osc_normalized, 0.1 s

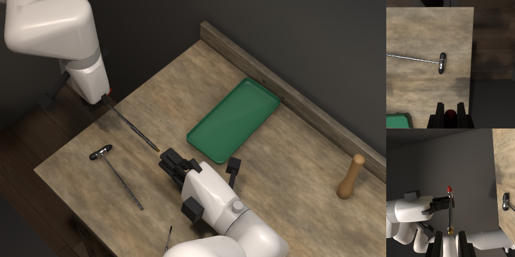R 419 -77 1008, 0 100 3, -19 3 -98, 18. L 397 143 1032, 0 0 -100, 0 100 0, 15. Camera 26 -536 2136, 36 37 -85, 71 -70 0

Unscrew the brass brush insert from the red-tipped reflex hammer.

[-0.001, 0.004, 0.001, 0.000, 0.292, 0.001, 0.60, 0.000, 0.000, 0.000, 0.000, 0.000, 0.000, 1.00]
